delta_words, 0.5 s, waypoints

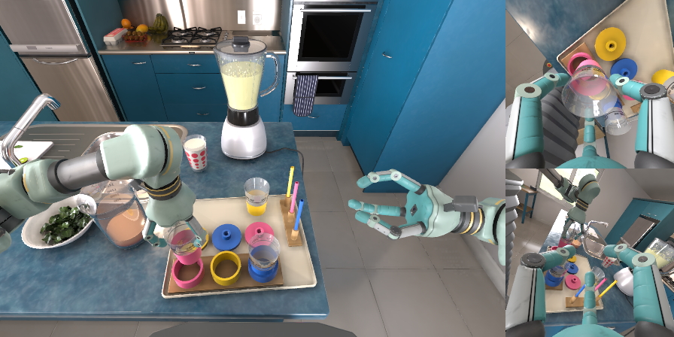R 202 351 285, -98 0 21, 21 0 98, 50, tips 0 -33 147, 29 16 146, -29 17 147. L -157 473 295, 0 100 1, 0 -1 100, 68, tips 0 42 147, 37 -21 147, -36 -21 146. Base. Head 0 43. Camera 644, 0 68 73, 100 0 0

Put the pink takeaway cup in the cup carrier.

R right 0 tipaway 0 open 1t500499500i501501500m500500500 L left 8 down 16 near 21 tipnear 1 close 15t500492498i490506498m510505498 B500500500
